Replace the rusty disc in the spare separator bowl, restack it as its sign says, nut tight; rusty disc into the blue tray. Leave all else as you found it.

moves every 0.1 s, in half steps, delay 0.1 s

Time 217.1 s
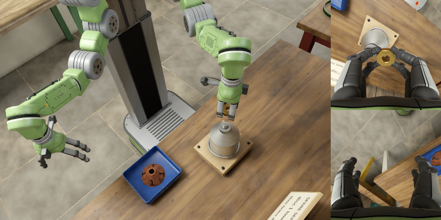C555 R386693346500600500599500511126t518426647i518574647m482574647r482426647e407654417 L525680373500600501528499596019t519517646i518482646m482481646r482519646e507641444

L484494454498472499500i501530485m501531485r501470485
L490496475498482499500i501530486m501531485r501470486
Li501530486m501531485r501470486e499472496
Li502530485m502531485r502470485e501480503
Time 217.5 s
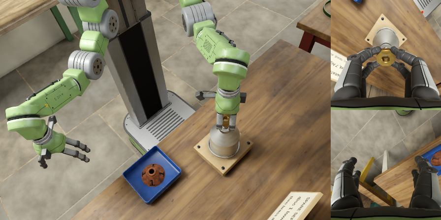C555 R386693346500600500599500511126t518426647i518574647m482574647r482426647e407654417 L522680366500600501515499599019t519517646i518482646m482481646r482519646e506636439

Li502530485m502531485r502470485
Li502530485m502531485r502470485e502476501
Lt498480491i502530485m502531485r502470485
L501504503i502531485m502532484r502469485
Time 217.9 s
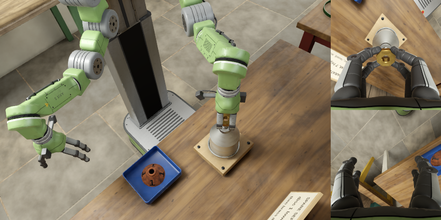C555 R386693346500600500599500511126t518426647i518574647m482574647r482426647e407654417 L523680366500600500515500599019t519517646i518482646m482481646r482519646e506637439

L501516503t498479490i502531484m502532483r502469484
L501522504i502531484m502532483r502469484
L500520506i502531484m502532483r502469484
L501512504500510500500i502531484m502532483r502469484
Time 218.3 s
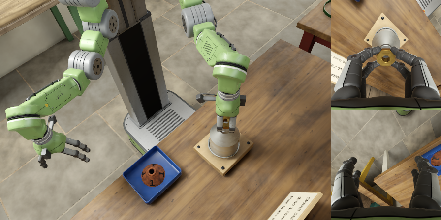C555 R386693346500600500599500511126t518426647i518574647m482574647r482426647e407654417 L523684366500600500515500599019t519517646i518482646m482481646r482519646e506638440

L501504504500524500500i502531484m502532483r502469484
L501500503500534500500i502530484m502530485r502469484
L501500503500538500500i502530484m502530485r502469484
L501500503500554500500i502530485m502530485r502469485
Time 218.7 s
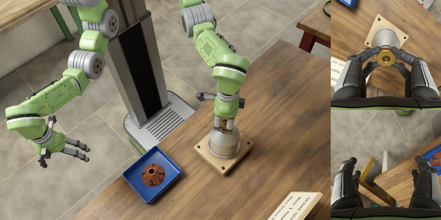C555 R386693346500600500599500511126t518426647i518574647m482574647r482426647e407654417 L523685366500600500536500593019t519518646i518482645m482482645r482519646e506638440

L501500503500580500500i502530485m502530485r502469485
L501500503500598500500i502530484m502530485r502469484
L501500503500606500500i502530484m502530485r502469484
L501500503500608500500i502530484m502530485r502469484
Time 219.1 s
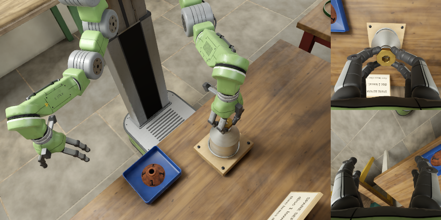C555 R386693346500600500599500511126t518426647i518574647m482574647r482426647e407654416 L523685366500600500586500552019t519518646i518482645m482482645r482519646e506637440

L501500503500606500500i502530484m502530485r502469484
L501500503500606500500i502530484m502530485r502469484
L501500503500606500500i502531484m502530485r502469484
L501500503498608499500i502531484m502530485r502469484
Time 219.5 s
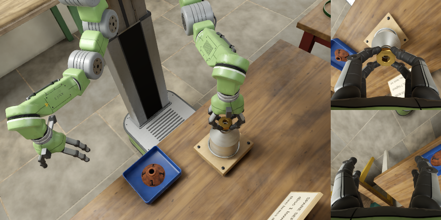C555 R386693346500600500599500511126t518426647i518574647m482574647r482426647e407654416 L523685366500600501597500477019t519518646i518482645m482482645r482519645e506636440

L501500503498606499500i502531484m502530485r502469484
L501500503500606500500i502531484m502530485r502469484
L502500501500606500500i502531484m502530485r502469484
L501500503500606500500i502531484m502530485r502469484
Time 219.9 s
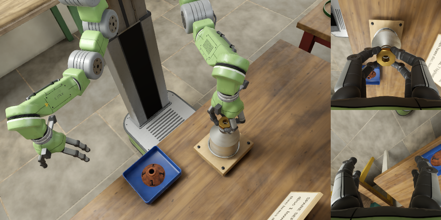C555 R386693346500600500599500511126t518426647i518574647m482574647r482426647e407654416 L523685366500600500553500415019t519517646i518482645m482482645r482518645e506634440

L499498502498608499500i502531484m502531485r502469485
L499498502498608499500i502531484m502531485r502469485
L499498502498606499500i502531484m502531485r502469485
L501498503500604500500i502531484m502531485r502469484
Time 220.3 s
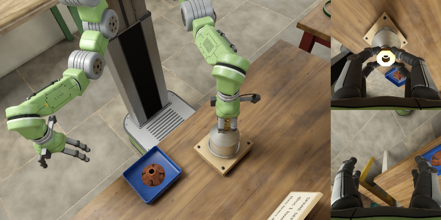C555 R386693346500600500599500511126t518426647i518574647m482574647r482426647e407654416 L523685366500600500478500403019t519517646i518482645m482482645r482519645e505632441

L501498503500606500500i502531484m502531485r502469484
L499498502498606499500i502531484m503530485r502469484
L499498502498606499500i503531484m503531485r503469484
L501498503500606500500i503531484m503531485r503469485
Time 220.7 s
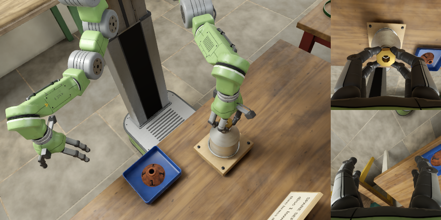C555 R386693346500600500599500511126t518426647i518574647m482574647r482426647e407654417 L523685366500600500416500446019t519517646i518482645m482482645r482519645e505629441

L501498503500606500500i503531485m503530486r503469485
L501498503499606502500i503531485m503530486r503469485
L501498503500606500500i503531484m503530485r503469484
L501496503498582499500i503531484m503530485r503469484e500492500
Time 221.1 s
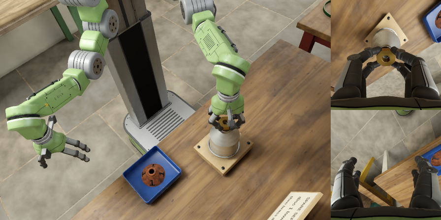C555 R386693346500600500599500511126t518426647i518574647m482574647r482426647e407654417 L523685366500600500402500522019t519518646i518482645m482482645r482519646e505625441

L501492503498540499500i503530485m503530486r503469485e500502500
L501488503500510500500i503531485m503530486r503469485e501502498
Li503531484m503530485r503469484e501498496
Li503531484m503530485r503469484
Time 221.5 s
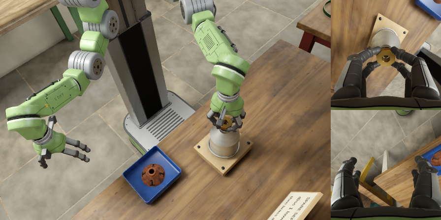C555 R386693346500600500599500511126t518426647i518574647m482574647r482426647e407655417 L523685366500600501408500539019t519518646i518482646m482482646r482519646e505626442

Li503530484m503530485r503469484
Li503531484m503530485r503469484
L501492503t499489496i502516494m502516494r502483494
Lt500499500i500501500m500501500r500499500
L501494503t500501500i500499500m500499500r500501500
Lt500501500i500499500m500499500r500501500
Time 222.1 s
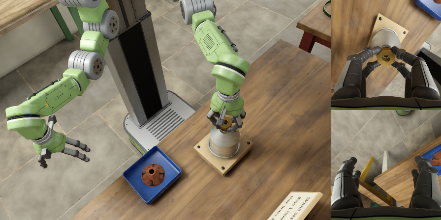C555 R386693346500600500599500511126t518426647i518574647m482574647r482426647e407655417 L523685366500600500408500539023t519520647i518481646m482480646r482521647e505626441

L499496504t500501499i500498499m500498499r500501499
Lt500501499i500498499m500498499r500501499
L499498504499476502500t499507499i500491500m500492500r500506499
L499500504499436502500t499509500m500491501r500508500
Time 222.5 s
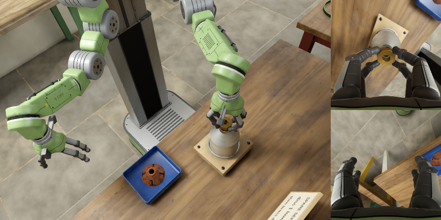C555 R386693346500600500599500511126t518426647i518574647m482574647r482426647e407655416 L523684366500600500405500532029t519523646i518478646m482477646r482524646e505626442

L501500504500406500500t499507501r500508501
L501500504500396500500t500502501m500497501r500503501
L499498504500394500500r500499500
L498500506500394500500m500501500r500498500
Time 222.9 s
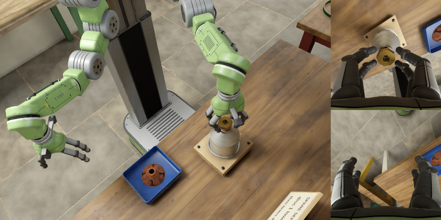C555 R386693346500600500599500511126t518426647i518574647m482574647r482426647e407655417 L523685366500600500408500461042t519529647i518471646m482470647r482530647e505630441

L501498504500394500500
L501498504500392500500
L501498504500392500500
L499500504500394500500
